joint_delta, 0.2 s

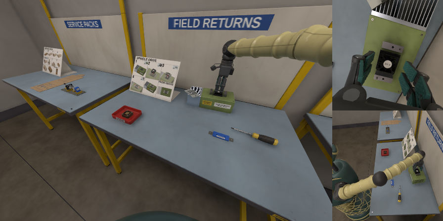R joints 125 14 44 63 -43 -80 -55, 929 -101 142, 0 1 -100, 100 -9 0, 69. Torso joints 413. Base. Camera 134 25 476, 77 24 -59, 30 -95 0

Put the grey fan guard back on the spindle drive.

R514476502490519487587500 B500500500
